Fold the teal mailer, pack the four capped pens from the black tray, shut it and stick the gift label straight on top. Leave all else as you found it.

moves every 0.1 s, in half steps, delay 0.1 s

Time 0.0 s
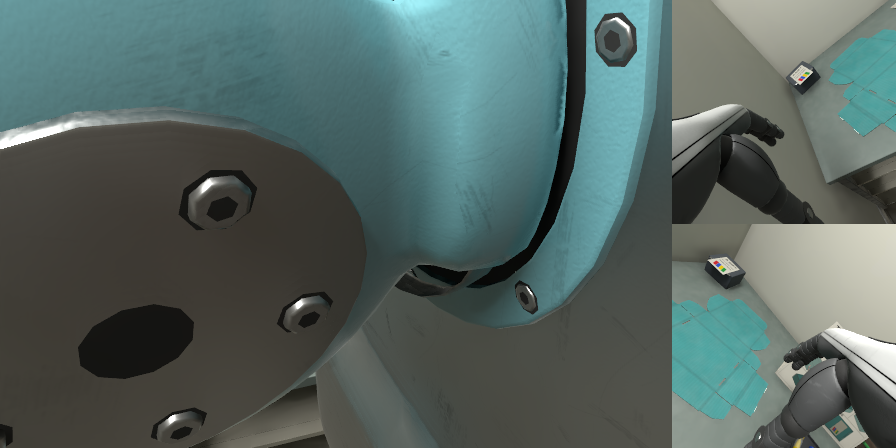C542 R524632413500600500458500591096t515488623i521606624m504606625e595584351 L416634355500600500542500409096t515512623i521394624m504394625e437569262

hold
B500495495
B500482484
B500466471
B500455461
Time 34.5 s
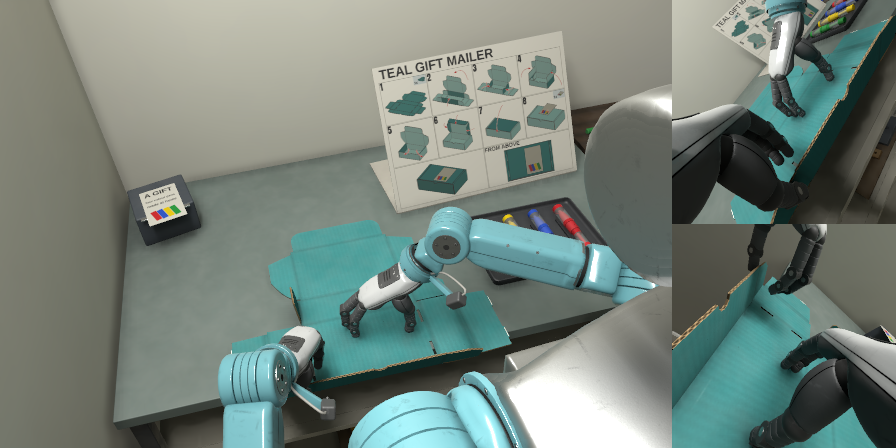C542 R504702406500600501400500500080t515502625i521593626m504601625e595656384 L472694377503599511475512404034t515478625i521429626m504429625e467670281

L483500519500526500500e471486525
Rt501496500 L486500528500534500500e466486542
L493500531500538500500e465484548
L499502531498538500500e469486551
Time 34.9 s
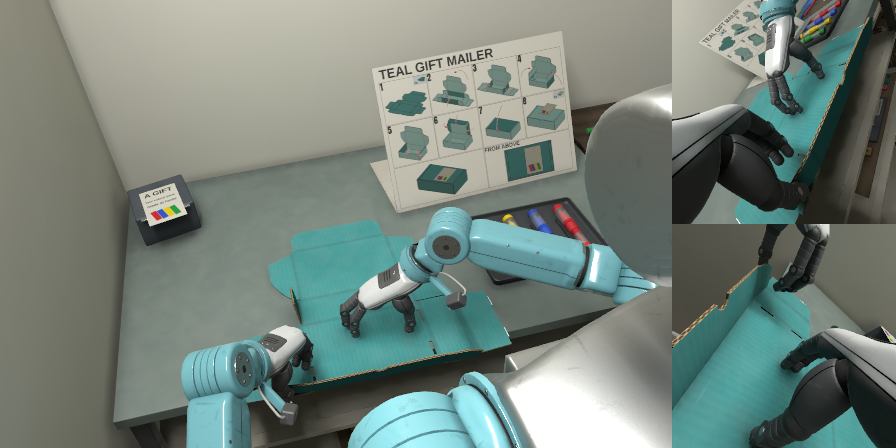C542 R504702406500600501400500500080t515502625i520593626m504601625e595656384 L469694380506599511455513411035t516479625i521429626m504429625e460667288

L503502530498538500500t499499499
Rt501499500i501501500m500498501 L507504531500540500500
Rt501500500i501500500 L516506536500540500500t499498499
L526510538500538500500
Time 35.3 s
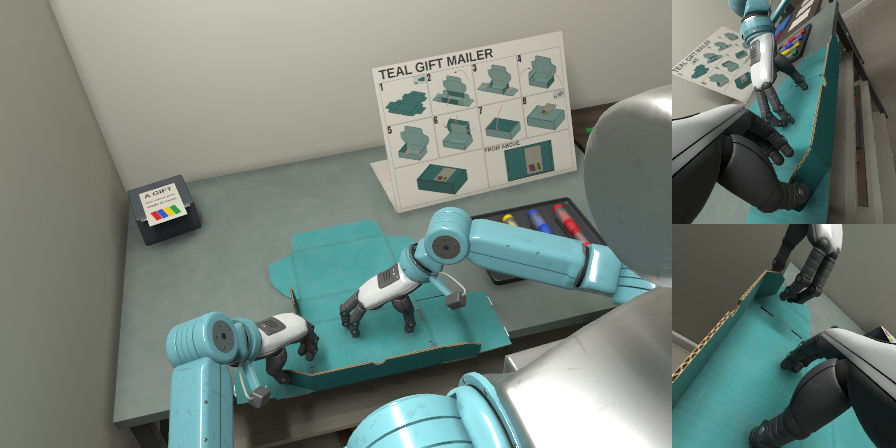C542 R504702406500600501400500500080t515502625i521593626m504601625e595656384 L470694386508599509432512428035t516479624i521429626m504429625e456665300

L536514539500532498500
Rt500499500 L545518531500528498500t499498500
Ri500501500 L553520518500526500500
Rt500498499i500502500 L555518506500524500500t499498500
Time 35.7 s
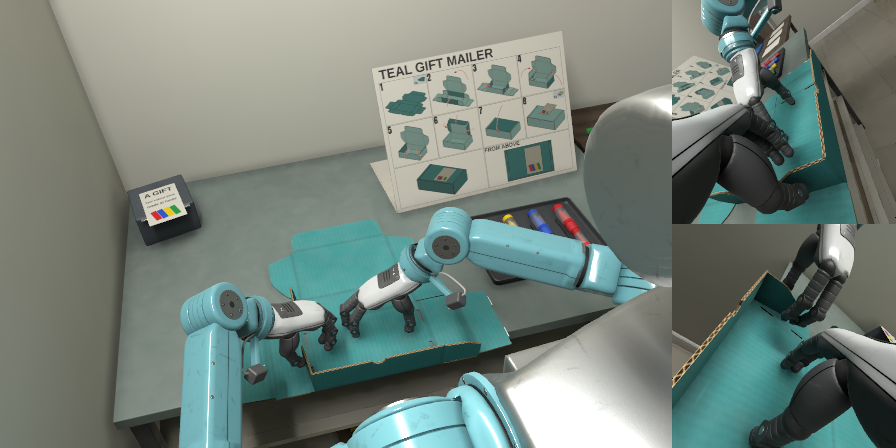C542 R504702406500600501400500500080t515502625i521593626m504601625e595656384 L478697392511599506417512446035t515478624i521429626m504429625e458665311

Rt500497499 L551516492500520500500t500498500
Rm500499501 L544512485500514500500
L531510481500508500500
L518506485500504498500t501499500
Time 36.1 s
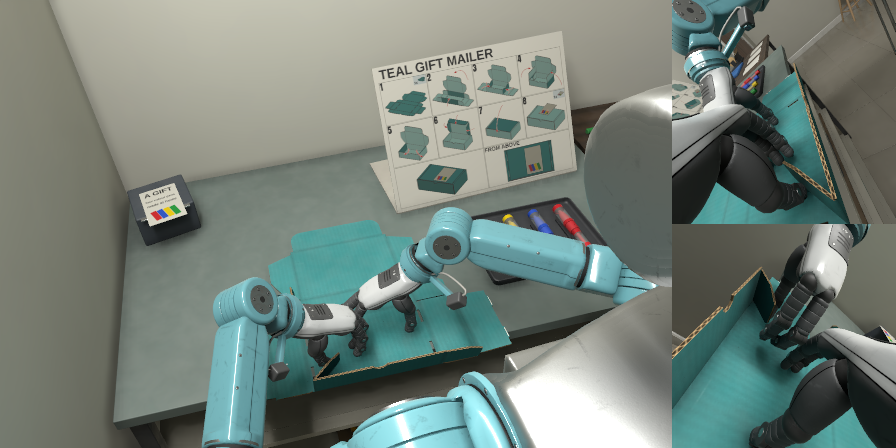C542 R504702406500600501400500500080t515502625i520593626m504601625e595656384 L489700390511599505410512457033t514477624i521429626m504429625e460667311

Rt500497500 L504502497
Ri501503500 L487498510500496500500
L471492521498488500500t502499501
L456486527498484500500
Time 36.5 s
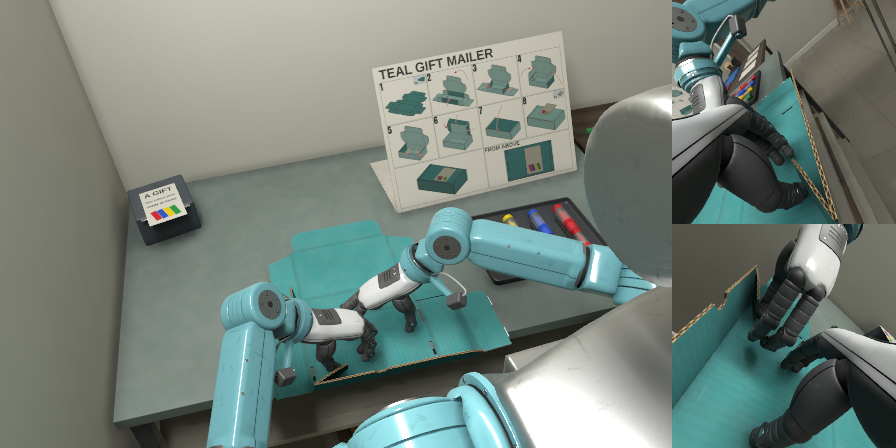C542 R504702406500600501400500500080t515502625i521593626m504601625e595656384 L489699390511599505411512456033t514476624i521429626m504429625e460667311

Rt500496500 L447482522500480500500t502500500
L445480512500478500500t500501500
L445480500500476500500
L448480494500478500500e488494476
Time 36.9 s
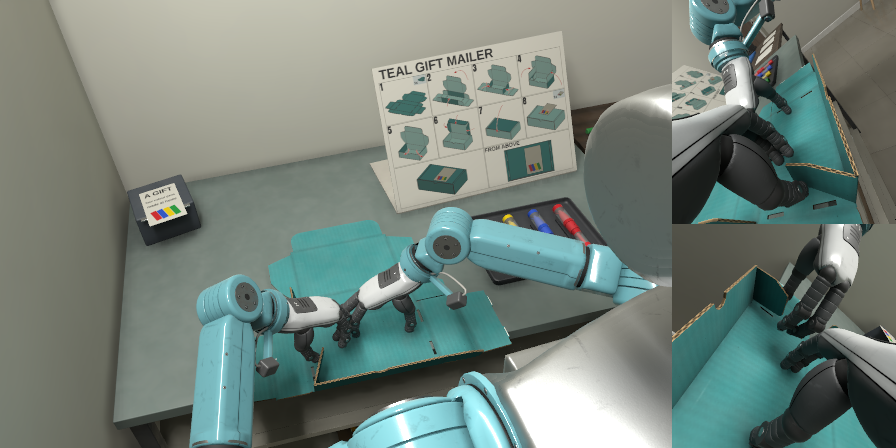C542 R504702406500600501400500500080t515502625i521593626m504601625e595656384 L478695393510599506418512444033t516477625i521429626m504429625e456664310

L467488495500486500500
L486498500
hold
hold
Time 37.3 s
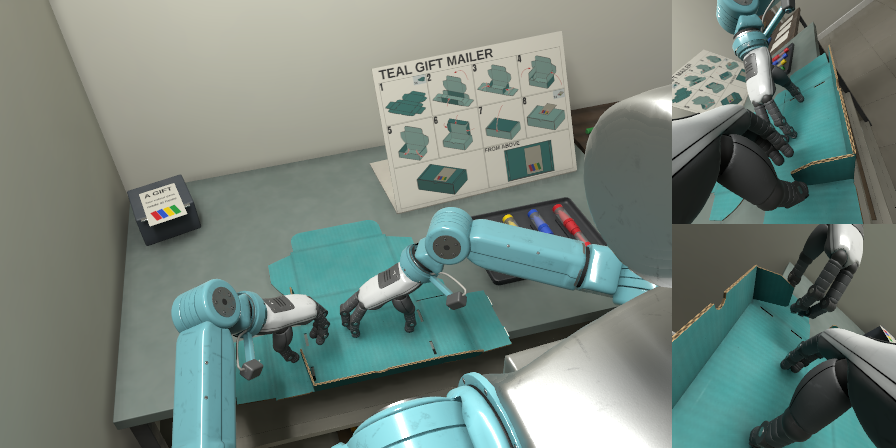C542 R504702406500600501400500500080t515502625i521593626m504601625e595656384 L473692392509599507423512437033t515477625i521429626m504429625e456664308

hold
hold
L488488498509492491500t500505500i500495500m500496500
L478476489517482479500t500502500i500498500m500498500
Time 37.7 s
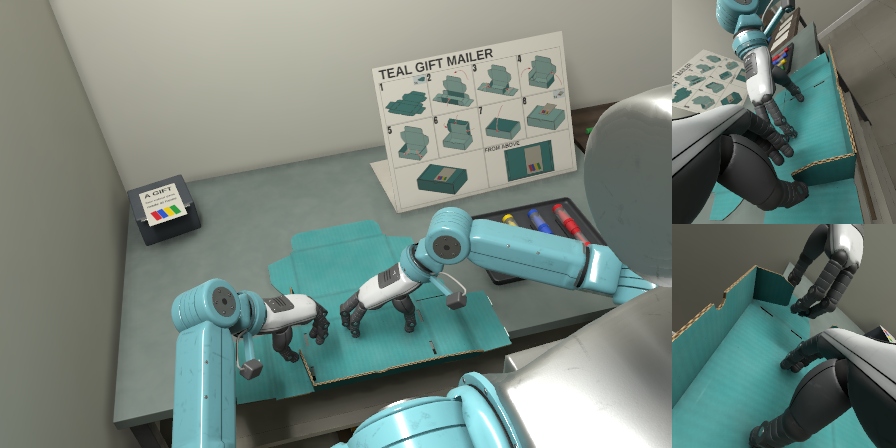C542 R504702406500600501400500500080t515502625i521593626m504601625e595656384 L472691392511599510425515436035t515478625i521428626m504428625e456664306

L471474482521480477500t500507500i500494500m500494500
L469480481521478479500
L459490470518474483500
L451502455514470488500
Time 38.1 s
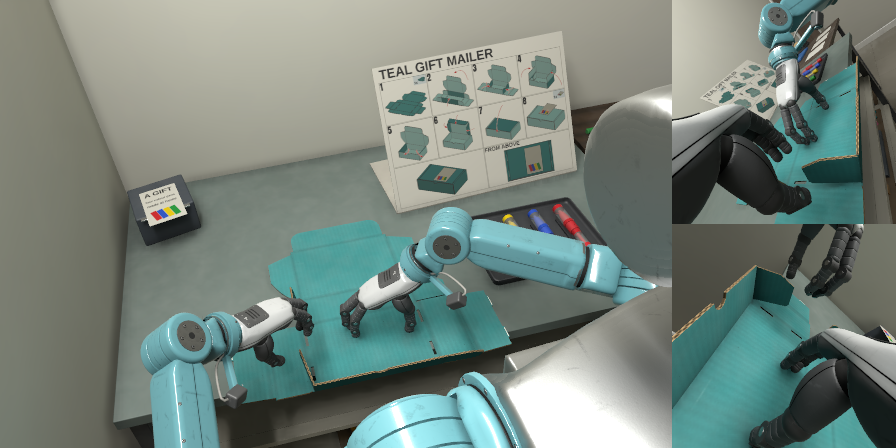C542 R504702406500600501400500500080t515502625i521593626m504601625e595656384 L466686387523593528441536428047t515484625i521422626m504422625e459667293

L443514448515468490500
L442524450515468490500
L445538458515468490500
L450552467517470491500
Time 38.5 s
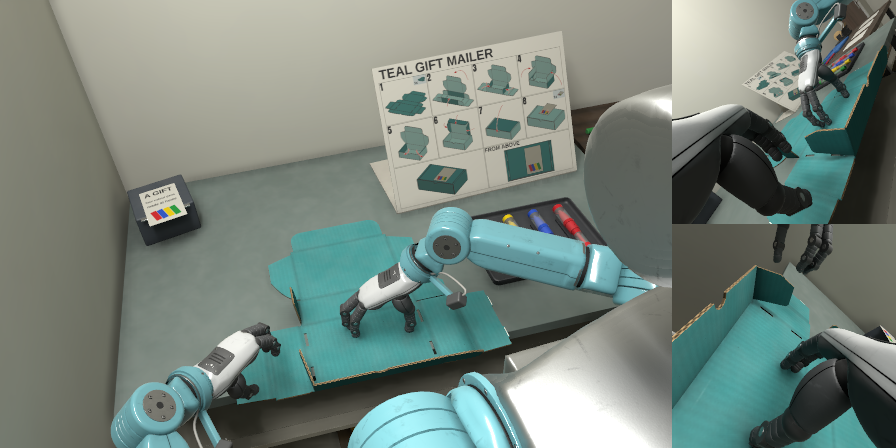C542 R504702406500600501400500500080t515502625i521593626m504601625e595656384 L454690377522588543462548421048t515485625i521422626m504422625e468670279

L463564481517474493500
L473566494514478496500
L485550508510486497500
L495528517
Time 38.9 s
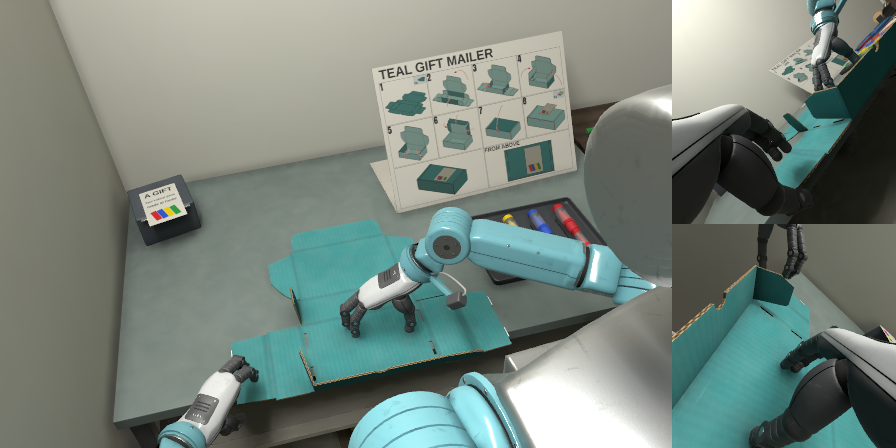C542 R504702406500600501400500500080t515502625i521593626m504601625e595656384 L448702375517581556476558422048t515485625i521422626m504422625e478676279

L502512528502498500500
L503504536
L503500532
L501496520498500500500
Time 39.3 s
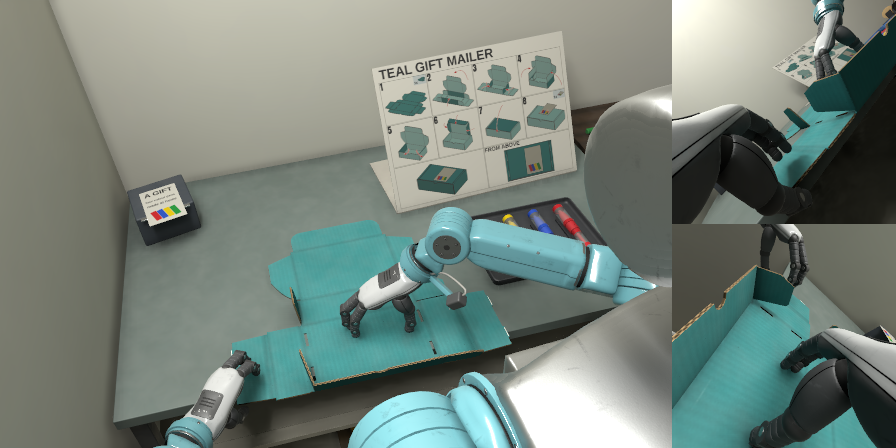C542 R504702406500600501400500500080t515502625i521593626m504601625e595656384 L449703380517581557477559423048t515485625i521422626m504422625e478677283

L500474510496506501500
L501450508494512501500
L508440511492522503500
L518440513490532503500t499499499
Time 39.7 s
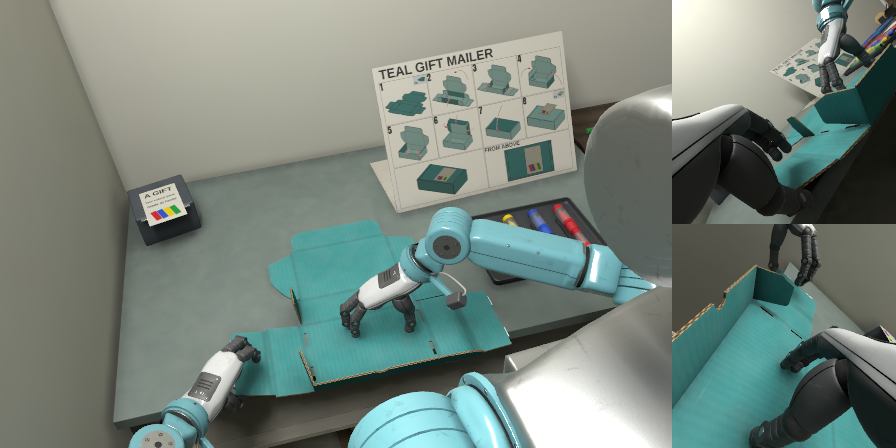C542 R504702406500600501400500500080t515502625i521593626m504601625e595656384 L450694382520583552469556423049t516486625i521422626m504422625e472674283

L525444516490538503500t499498499
L533452517490538503500
L540456520491536505500
L548456523493532505500t500498500
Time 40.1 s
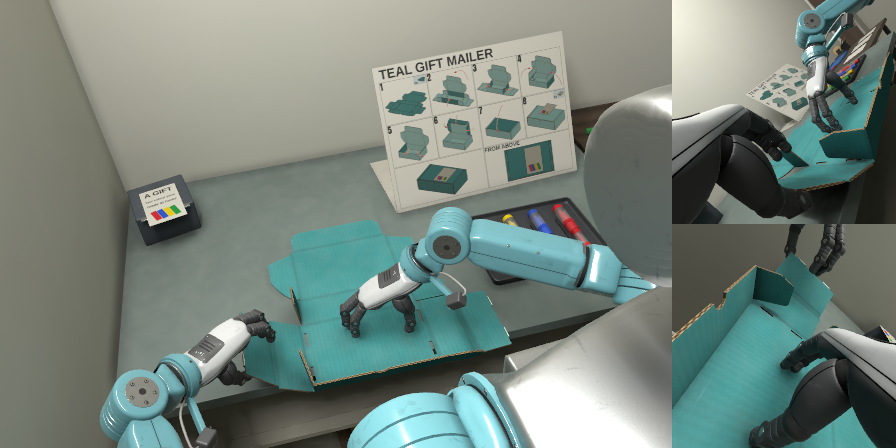C542 R504702406500600501400500500080t515502625i521593626m504601625e595656384 L457683384530587539448549430049t515486624i521422626m504422625e460668290

L559458527493524505500t500497500
L571464530493518505500
L580476532493512505500
L578488531493508505500
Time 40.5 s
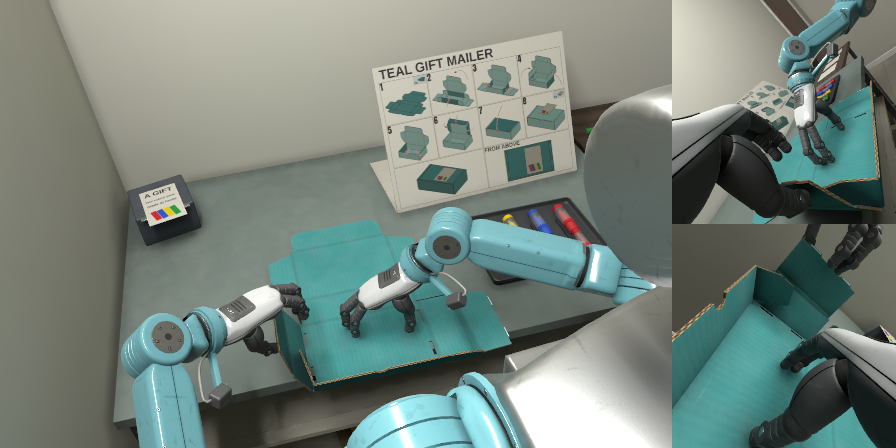C542 R504702406500600501400500500080t515502625i521593626m504601625e595656384 L472676390531590530436543436048t515485624i521422626m504422625e456665298

L547496519497504505500
L505498505498500502500e503502508
L456494493498492500500
L423490486496486503500t501499500i500503500m500503500
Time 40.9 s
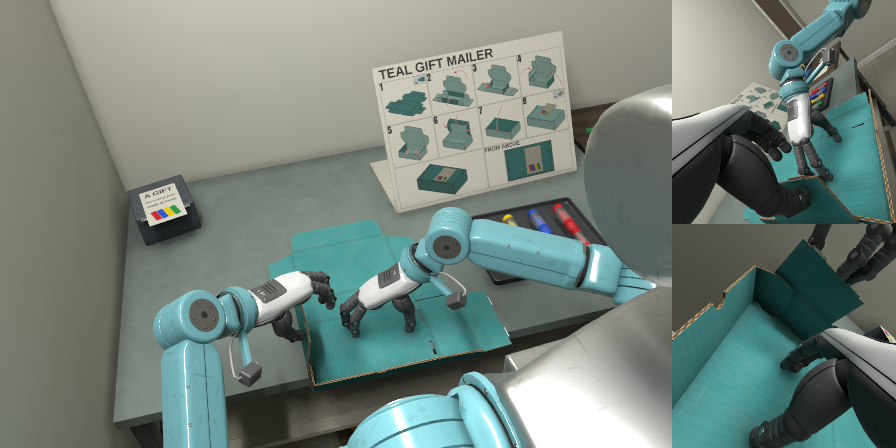C542 R504702406500600501400500500080t515502625i521593626m504601625e595656384 L475674391528592528435540435047t514484624i521422626m504422625e456665300

L428492491497488505500t501500500i500506500m500505500
L454498505495494505500m500505500
L478506526493508509500t500501500i500506500m500505500
L490514540490520514500t500496500i500503500m500501500
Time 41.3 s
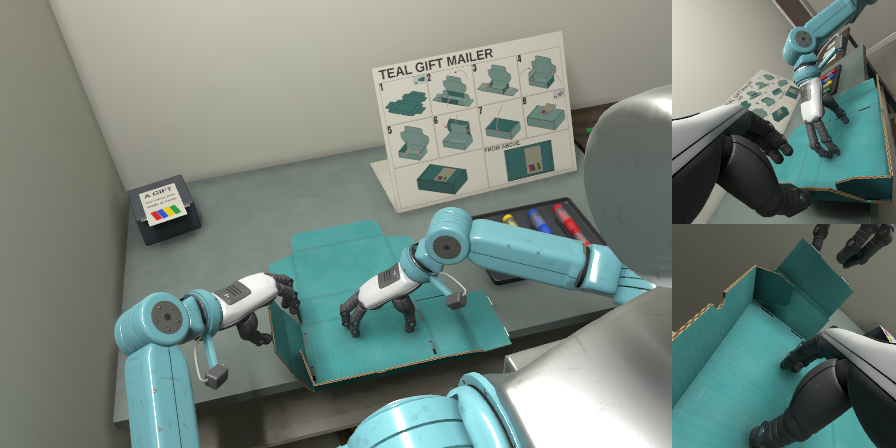C542 R504702406500600501400500500080t515502625i521593626m504601625e595656384 L464673391523594526436535432042t515485624i521428626m504428625e452661301

L500516551490528516500t501484498i500509498m500504499
L505518558489532518500t502469493i499518495m500509497
L507522562489532518500t502476494i499514496m500508498
L508522564489532518500t502482494i499512496m500509498
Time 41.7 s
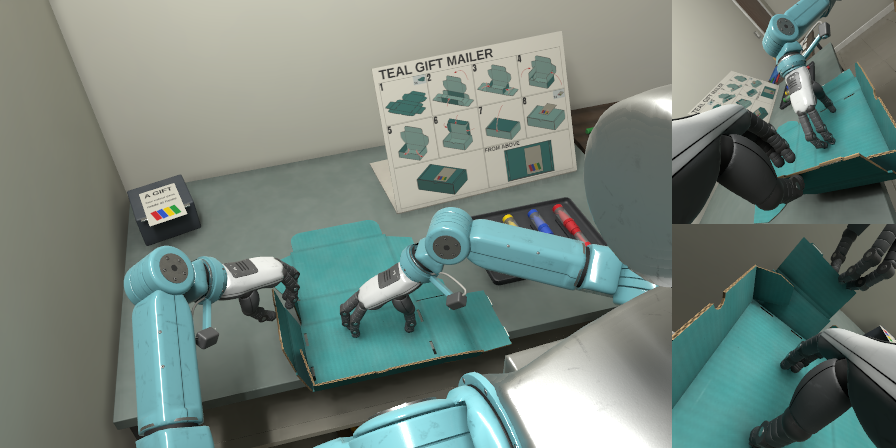C542 R504702406500600501400500500080t515502625i521593626m504601625e595656384 L464677401516598513418521446005t517460620i520444622m504436623e450655320

L509522561489530518500t498518505i501486504m500495502
L508520564489530518500t498523506i501483504
L508522564489532518500t498523505i501484503
L509520557491530518500t499514502i500496501
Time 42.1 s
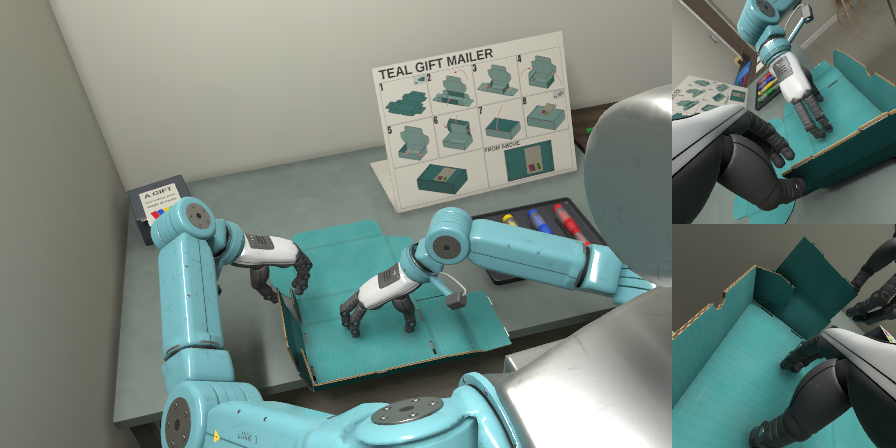C542 R504702406500600501400500500080t515502625i521593626m504601625e595656384 L466681413505600502406506465034t515480625i521429625m504431625e456647341

L505514536494518511500t500505500i500501500
L500506514t500495499
Lt501491499
hold
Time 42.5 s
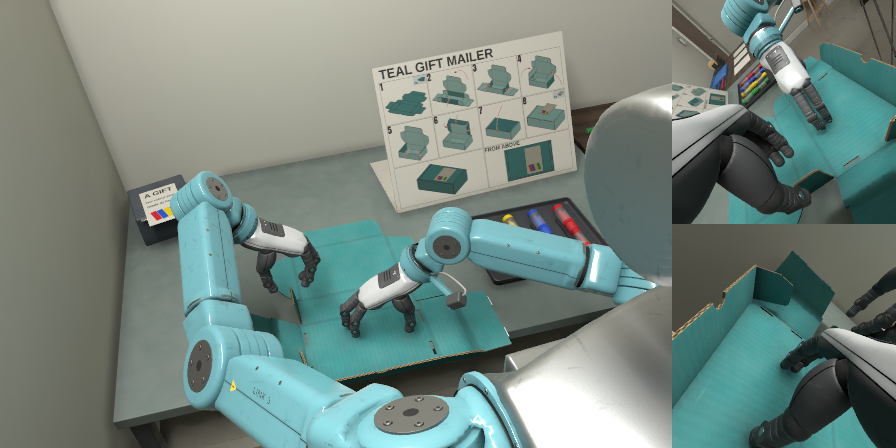C542 R504702406500600501400500500080t515502625i521593626m504601625e595656384 L467683417500600499404500473034t515480625i521430626m504431625e459643348

hold
L497526505500500500500
L497548505
L498554502
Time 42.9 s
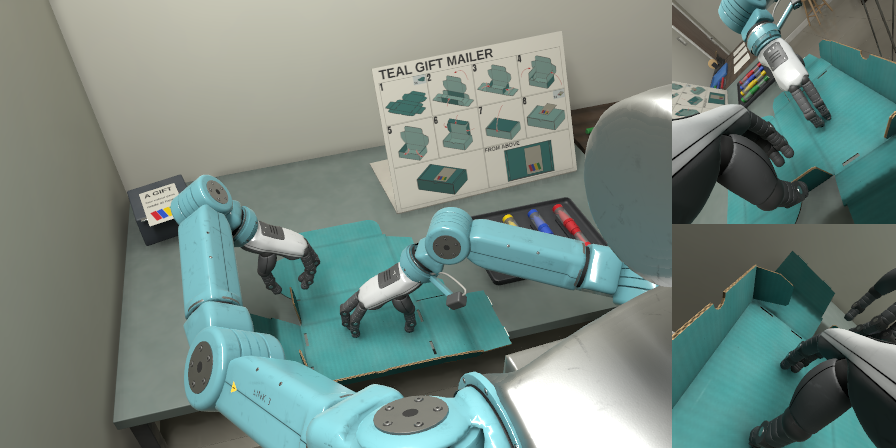C542 R504702406500600501400500500080t515502625i521593626m504601625e595656384 L466687418500600500404500473031t515476625i521430625m504431625e460644348

L498542502
L498524502
L499510504
hold
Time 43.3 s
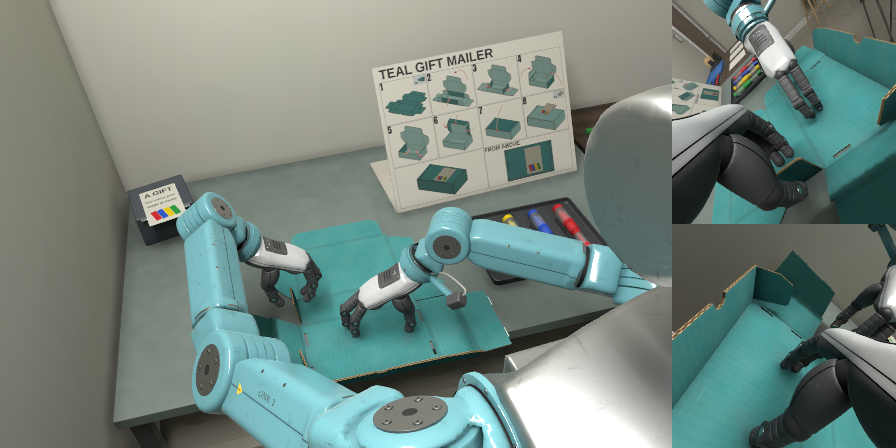C542 R504702406500600501400500500080t515502625i521593626m504601625e595656384 L466693418500600500404500473031t515476625i521430625m504431625e461645348

Lt500497500i500503500m500502500
Lt500495500i500505500m500505500
Lt500495500i500505500
Lt500495500i500506500m500505500
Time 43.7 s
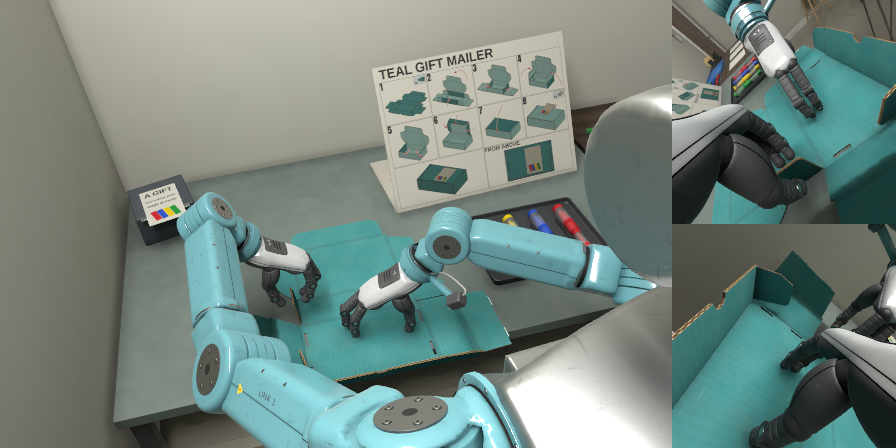C542 R504702406500600501400500500080t515502625i521593626m504601625e595656384 L466693418500600500404500473023t516472625i521435626m504435625e461645348

Lt500495500i500506500m500505500
Lt500495500i500506500m500505500
Lt500495500i500506500m500505500
Lt499495500i500506500m500505500
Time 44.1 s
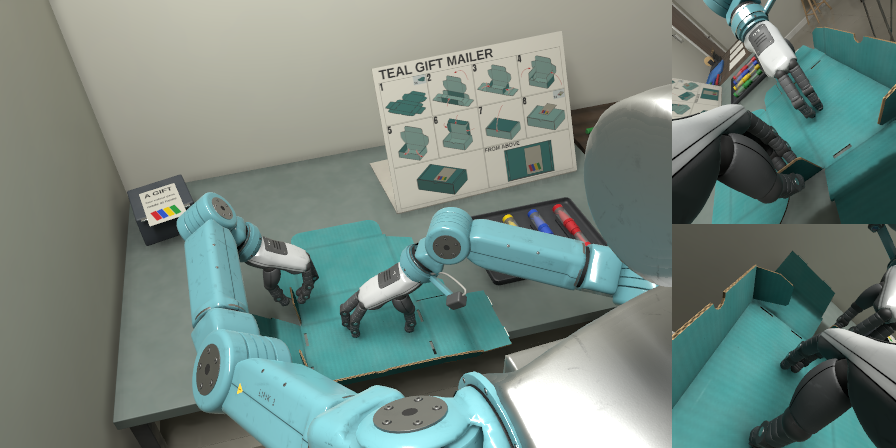C542 R504702406500600501400500500080t515502625i521593626m504601625e595656384 L466693418500600500404500473010t516466625i521442626m504441625e461645348

Lt499495500i500506500m500505500
Lt500495500i500506500m500505500
Lt500494500m500505500
Lt500496498i500504498m500501499
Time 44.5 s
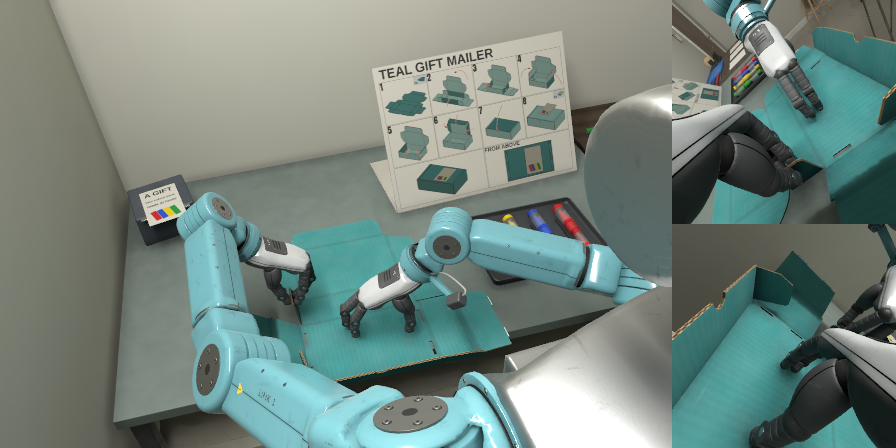C542 R504702406500600501400500500080t515502625i521593626m504601625e595656384 L466693418500600500404500473001t515462625i521447626m504446626e461645348

Lt501489496i499507497m500502498
Lt502482493i499511495m500504497
Lt502481492i499512494m500505497
Li499513495m500506498
